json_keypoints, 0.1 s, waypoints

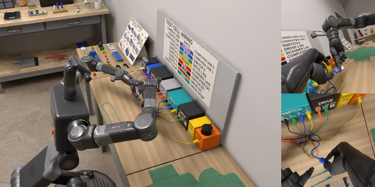R 462 -14 149, -34 63 -70, 46 -54 -70, 0, tips 15 36 124, 16 56 125, 7 45 63, -10 43 56, -22 42 51. L 466 45 183, 11 -73 -68, -46 57 -68, 13, tips 15 -27 124, 15 -66 125, 7 -44 74, -10 -40 66, -22 -39 60. Base. Camera 7 -1188 1183, 28 75 -59, 94 -35 0
{"right": {"points": [502.8, -88.9, 232.8, 457.8, -8.1, 155.7, 466.9, -19.0, 141.6], "thumb": [14.5, 35.6, 123.6], "index": [16.1, 56.4, 125.5], "middle": [6.7, 44.7, 63.4], "ring": [-9.7, 43.0, 55.8], "little": [-22.0, 41.7, 50.9]}, "left": {"points": [452.8, 132.4, 264.2, 458.7, 54.6, 171.6, 474.0, 35.9, 194.1], "thumb": [15.0, -26.9, 124.2], "index": [15.1, -66.1, 125.1], "middle": [6.6, -43.8, 73.9], "ring": [-10.1, -40.0, 66.0], "little": [-21.6, -39.4, 59.6]}, "base": [0.0, 0.0, 0.000]}

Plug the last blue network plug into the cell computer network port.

{"right": {"points": [503.1, -88.5, 232.2, 458.0, -8.0, 154.9, 467.3, -19.1, 140.6], "thumb": [21.8, 73.6, 102.6], "index": [24.5, 18.7, 101.7], "middle": [6.6, 44.1, 63.9], "ring": [-9.8, 43.2, 55.6], "little": [-21.7, 41.7, 50.9]}, "left": {"points": [455.6, 108.7, 245.0, 461.3, 31.0, 152.3, 476.6, 12.4, 174.6], "thumb": [14.6, -26.9, 124.4], "index": [15.3, -66.9, 126.1], "middle": [6.6, -43.7, 73.9], "little": [-21.4, -39.4, 59.7]}}
